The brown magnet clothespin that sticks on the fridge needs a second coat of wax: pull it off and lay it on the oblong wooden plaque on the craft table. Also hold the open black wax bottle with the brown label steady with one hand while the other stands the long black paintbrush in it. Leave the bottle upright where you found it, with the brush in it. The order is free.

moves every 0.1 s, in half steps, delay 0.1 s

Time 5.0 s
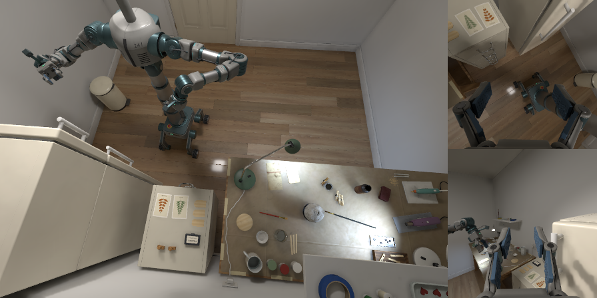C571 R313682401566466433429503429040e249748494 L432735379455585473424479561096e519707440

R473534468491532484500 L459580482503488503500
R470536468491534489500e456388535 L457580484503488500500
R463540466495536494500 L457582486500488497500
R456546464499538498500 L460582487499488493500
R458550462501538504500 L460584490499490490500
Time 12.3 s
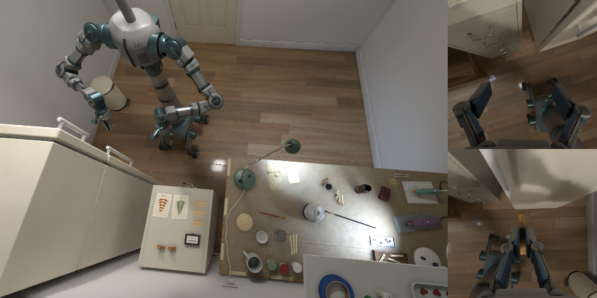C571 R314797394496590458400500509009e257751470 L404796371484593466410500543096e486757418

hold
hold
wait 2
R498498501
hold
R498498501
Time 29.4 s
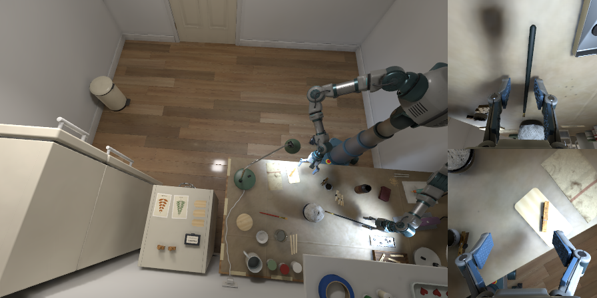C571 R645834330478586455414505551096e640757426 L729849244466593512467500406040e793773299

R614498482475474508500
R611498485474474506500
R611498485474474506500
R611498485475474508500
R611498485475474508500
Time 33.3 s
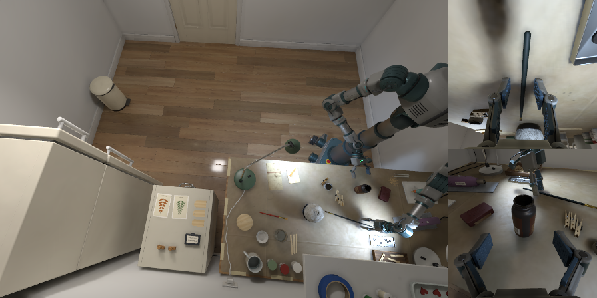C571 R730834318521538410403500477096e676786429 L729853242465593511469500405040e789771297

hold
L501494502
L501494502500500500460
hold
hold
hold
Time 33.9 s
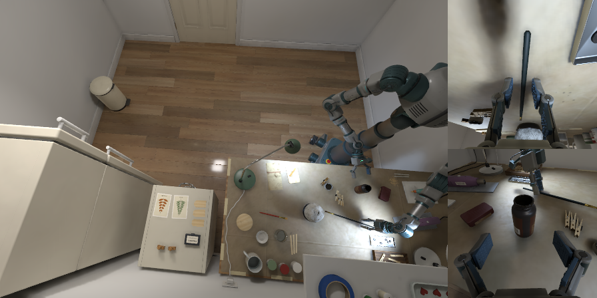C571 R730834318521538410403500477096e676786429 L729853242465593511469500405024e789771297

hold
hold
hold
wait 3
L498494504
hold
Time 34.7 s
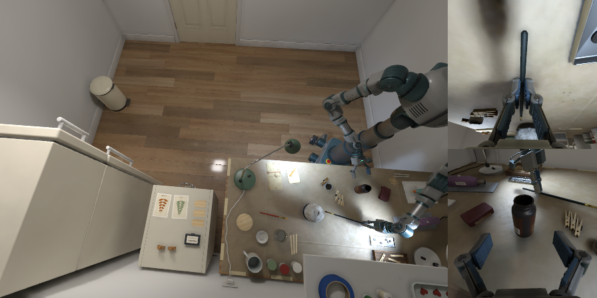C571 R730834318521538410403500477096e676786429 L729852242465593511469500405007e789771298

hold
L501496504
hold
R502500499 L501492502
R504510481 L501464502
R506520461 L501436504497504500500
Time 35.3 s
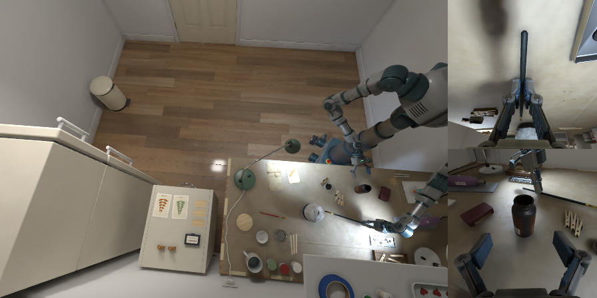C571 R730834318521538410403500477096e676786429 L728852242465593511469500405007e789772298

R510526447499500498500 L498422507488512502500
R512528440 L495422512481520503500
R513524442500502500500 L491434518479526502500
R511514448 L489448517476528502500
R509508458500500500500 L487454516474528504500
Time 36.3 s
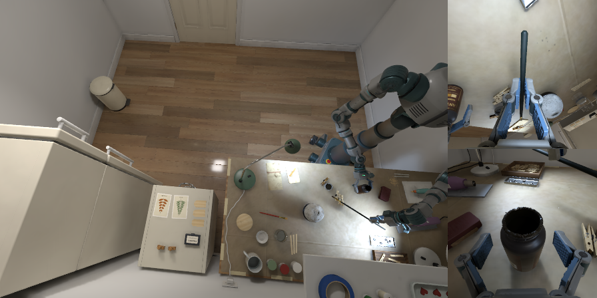C571 R734843296521536409403500477096e690791411 L724823249463592489436466431007e809777301

R500496503500500500464 L487456516473528502500
L486454517474528504500
L487454516474526504500
L489456517473526502500
L489456517473528502500
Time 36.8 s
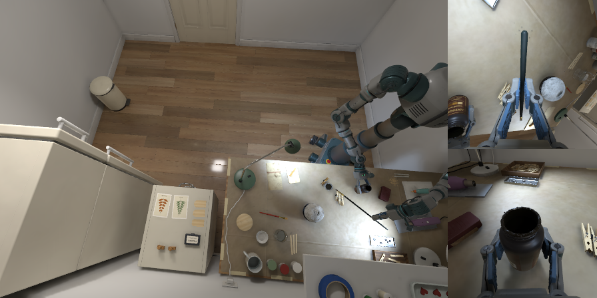C571 R734843296521537409403500477054e689791411 L720810253455586476422449463007e815776301

L487456516474528501500
L486454517474528504500
L486454517474528504500
L489454517474526504500
L489454517473526502500
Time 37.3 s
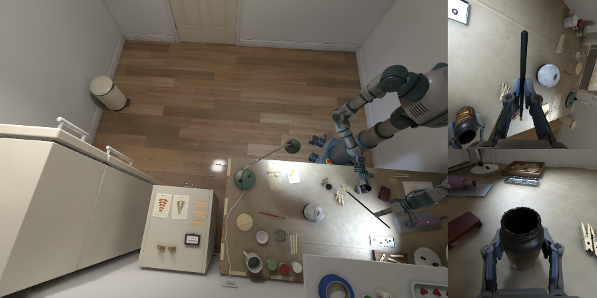C571 R734843296521537409403500477054e689791411 L717799257447578468418443498007e820774299

L488456520473528502500
L488456520476528502500
L491456523476528502500
L494454526474530501500
L495456528474530501500
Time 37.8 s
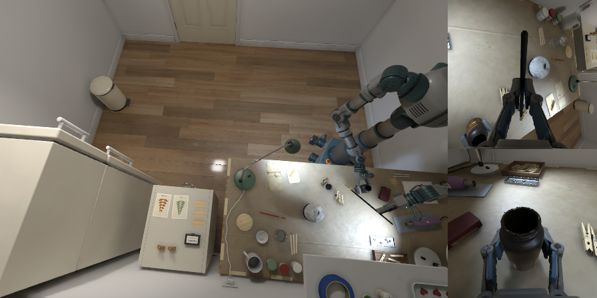C571 R734843296521537409403500477054e689791411 L714788262438570465422445529007e823771296

L496456529476530502500
L497456531477530501500
L500458534477530501500
L501458536477530501500
L504458539477530498500
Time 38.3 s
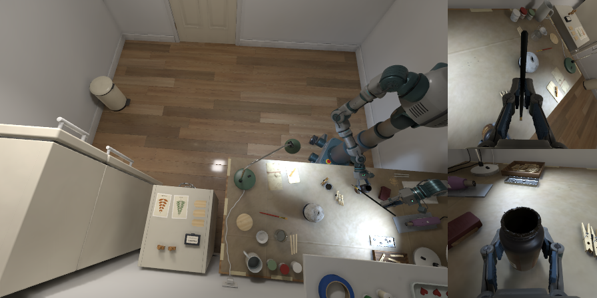C571 R734843296521537409403500477054e689791411 L714777270428562469435455561007e829766292

L505460540477530498500e519466479
L506460542477532498500
L508460543480532498500
L509460545480532498500
L509460548479532497500
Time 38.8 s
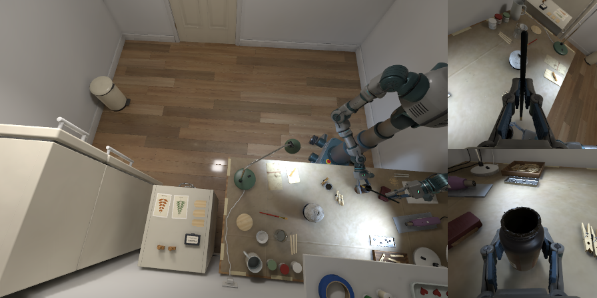C571 R734843296521537409403500477054e689791411 L716767280421557478456472585007e834757288

L510460546479532497500
L509462545479532497500
L510466546477532498500
L515488542480528498500
L517514535485524497500
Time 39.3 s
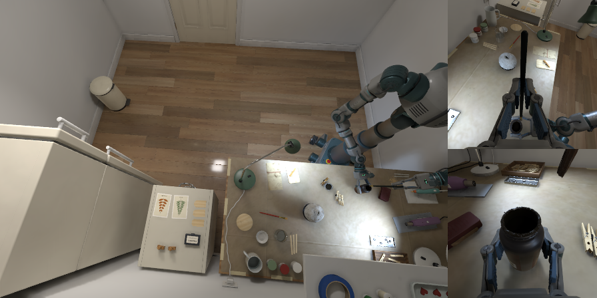C571 R734843296521537409403500477054e689791411 L719758292418556491483492598007e838749284

L515530524492516499500
L510534512497506500500
L507524505
hold
hold
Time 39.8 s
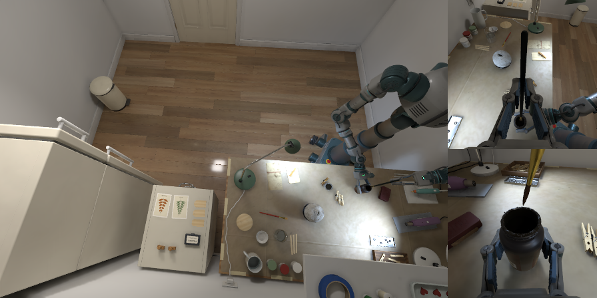C571 R734843296521537409403500477054e689791411 L722764297417556496495499600007e843749286

hold
hold
L498496504
L495496504
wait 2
L500498503
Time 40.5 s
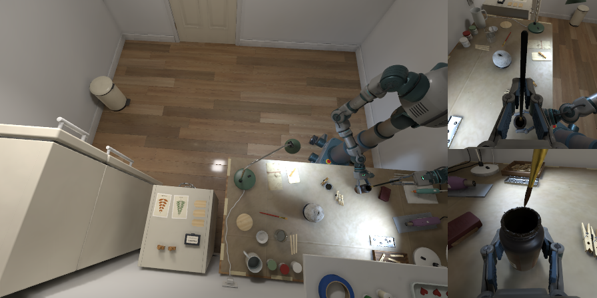C571 R734843296521537409403500477054e689791411 L722764297418556496495499600007e843749286

hold
L500502503
L501520504
L504542505497500500500
L508560504e520514520
L515572503e525512523
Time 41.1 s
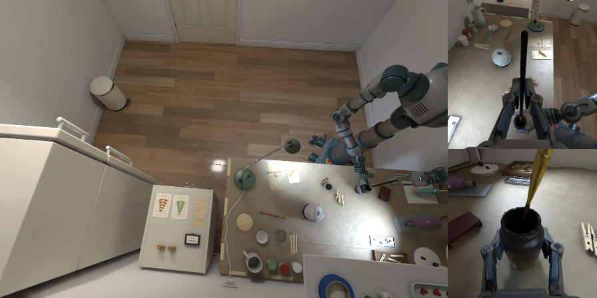C571 R734843296521537409403500477054e689791411 L722771297417556496495500600007e845752289

L519576504e526512525
L518574506e521514524
L514560504
L511544504
L507524505
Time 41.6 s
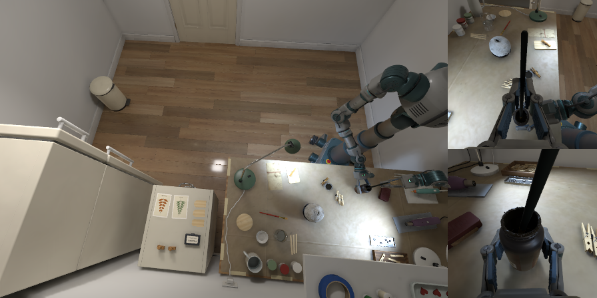C571 R734843296521537409403500477054e689791411 L726789297417556496495500600007e850755294

hold
hold
hold
L500498503
L500504503
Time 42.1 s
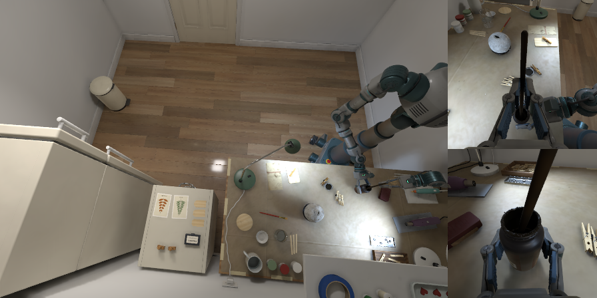C571 R734843296521537409403500477054e689791411 L727792297418556495495500600007e851756295

L501506502
L501506502
L501506502
L501506504
L501506504
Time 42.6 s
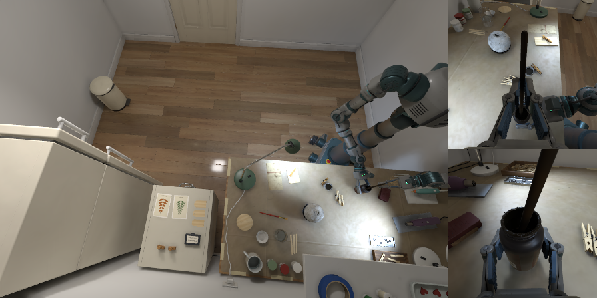C571 R734843296521537409403500477054e689791411 L727794297417556496495500600007e851756296

L503508503
L500496503
hold
hold
hold
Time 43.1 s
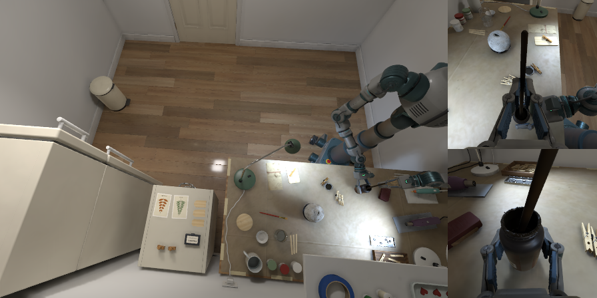C571 R734843296521537409403500477054e689791411 L728795297417556495495500600007e851756296

hold
hold
L500498503500500500533
hold
hold
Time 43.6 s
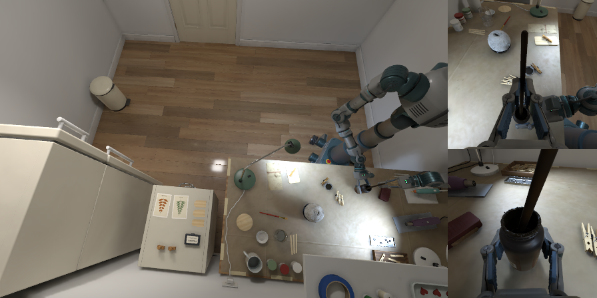C571 R734843296521537409403500477054e689791411 L727795297417556496495500600010e851756296

hold
hold
hold
hold
hold
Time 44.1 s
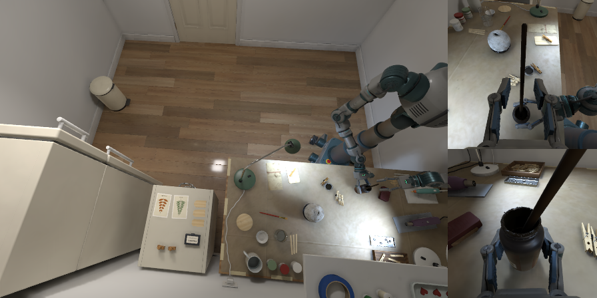C571 R734843296521537409403500477054e689791411 L728795297417556496495500600040e851756296

L527490504
R500496503500500500540 L556482505
R500496503500500500540 L572478507
R500498503500500500538 L575478508
L560482506
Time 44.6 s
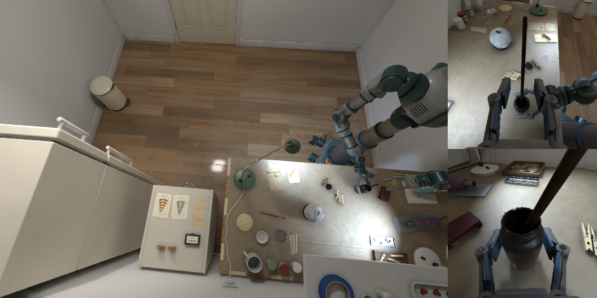C571 R734843296521537409403501477073e689791411 L738792298418556495494500600040e860748298

R500496506 L541488505
R495488522 L519494504
R490480540 L505496503
R484472558
R483466570
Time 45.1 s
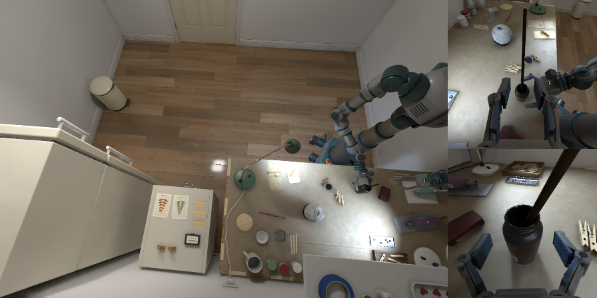C571 R734841301521537410403501478096e685790414 L748790298417556496495500600040e868738300

R484468568 L498496504
R487472558
R489478543
R493484529
R497490515
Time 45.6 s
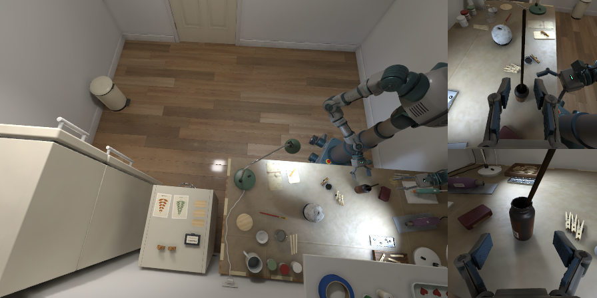C571 R729834317521537410403501477096e676786429 L747790298418556496495500600040e868738300

R500494506
hold
R500498503
hold
hold
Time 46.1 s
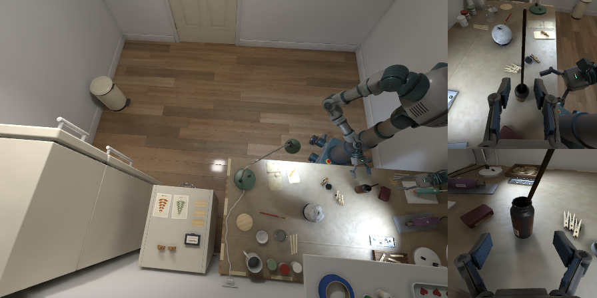C571 R729833318521537410403501477096e676786430 L747790298418556496495500600040e868738300

hold
hold
hold
hold
hold
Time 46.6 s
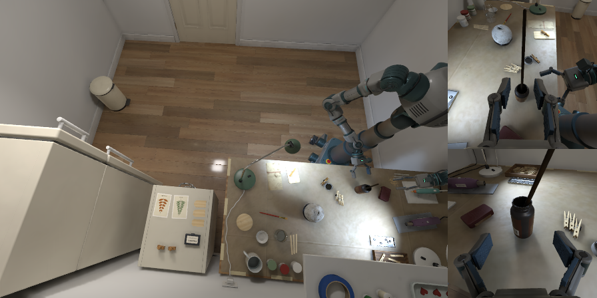C571 R729833318521537410403501477096e676786430 L748790298418556496495500600040e868738300

hold
hold
hold
hold
hold
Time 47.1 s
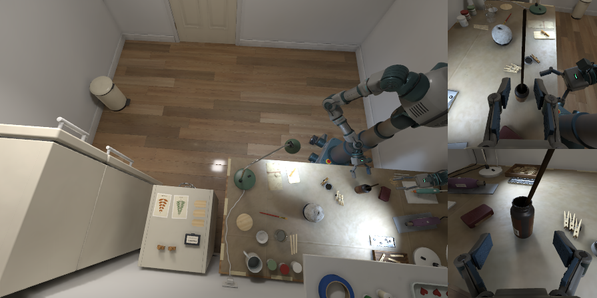C571 R729833318521537410403501477096e676786430 L748790298418556496495500600040e868738300

hold
hold
hold
hold
hold
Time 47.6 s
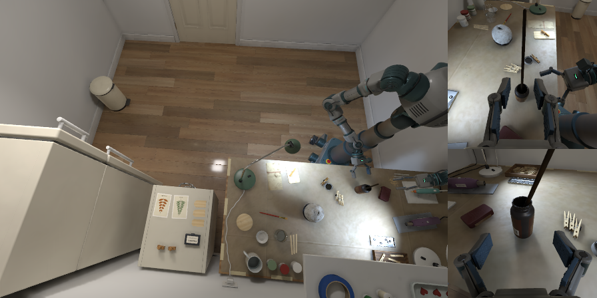C571 R729833318521537410403501477096e676786430 L747790298418556496495500600040e868738300

done
